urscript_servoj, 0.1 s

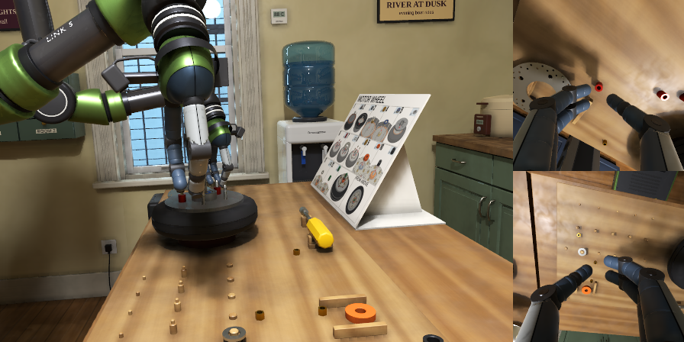R joints 7 0 119 -36 -100 -124, 450 -325 190, -1 2 -100, -26 96 2, 16, tips 0 -17 146, 12 16 147, -12 16 146. L joints 14 -2 101 35 -87 109, 468 258 71, -3 5 -100, 51 -86 -5, 21, tips 0 20 145, 12 -19 147, -12 -19 147. Torso joints 777. Base. Camera 486 -800 284, 7 98 -18, 100 -8 -4
servoj([0.1140, -0.0087, 2.0812, -0.6354, -1.7413, -2.1706]) # right
rq_move(223) # right
set_thumb([0.000, -0.017, 0.146]) # right
set_index([0.012, 0.016, 0.147]) # right
set_middle([-0.012, 0.016, 0.146]) # right
servoj([0.2412, -0.0405, 1.7658, 0.6134, -1.5186, 1.8985]) # left
rq_move(212) # left
set_thumb([0.000, 0.020, 0.145]) # left
set_index([0.012, -0.019, 0.147]) # left
set_middle([-0.012, -0.019, 0.147]) # left
set_torso([0.777])
set_base([0.000, 0.000, 0.0000])

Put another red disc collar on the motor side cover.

servoj([0.2491, -0.0033, 2.0120, -0.6130, -1.6432, -2.1871]) # right
set_thumb([0.000, -0.017, 0.145]) # right
set_index([0.012, 0.017, 0.147]) # right
rq_move(210) # left
set_base([0.000, 0.000, 0.0003])
